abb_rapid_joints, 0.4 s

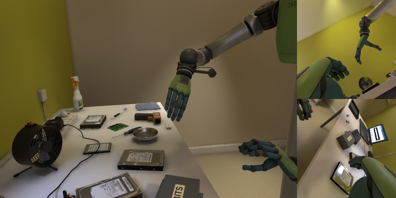R joints 53 30 -66 93 49 -54 -17, 597 -52 143, 31 -14 -94, 38 92 -1, 96, tips 15 -21 118, 21 114 119, 3 115 121, -12 116 116, -28 113 96. L joints 4 32 -58 72 44 67 -14, 443 130 28, 88 -43 -21, -19 8 -98, 50, tips 15 -14 124, 21 -79 125, 4 -79 125, -12 -80 122, -27 -82 109. Camera 878 607 373, -25 -94 -24, -96 27 -4
T_ROB_R: MoveAbsJ [53.2,30.3,-66.4,92.7,49.3,-54.1,-16.8], vmax, fine, tool0;
T_ROB_R: g_MoveTo 96.0;
T_ROB_R: Set_thumb [15.0,-21.4,118.2];
T_ROB_R: Set_index [20.9,114.5,119.0];
T_ROB_R: Set_middle [3.5,115.1,120.5];
T_ROB_R: Set_ring [-12.5,115.9,116.4];
T_ROB_R: Set_little [-28.4,113.0,96.1];
T_ROB_L: MoveAbsJ [3.6,31.9,-58.0,72.4,43.6,67.5,-13.9], vmax, fine, tool0;
T_ROB_L: g_MoveTo 50.1;
T_ROB_L: Set_thumb [14.9,-14.0,124.2];
T_ROB_L: Set_index [20.8,-79.1,125.1];
T_ROB_L: Set_middle [3.5,-79.2,125.4];
T_ROB_L: Set_ring [-12.2,-79.9,121.8];
T_ROB_L: Set_little [-27.5,-82.2,109.4];

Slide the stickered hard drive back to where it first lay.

Stop;
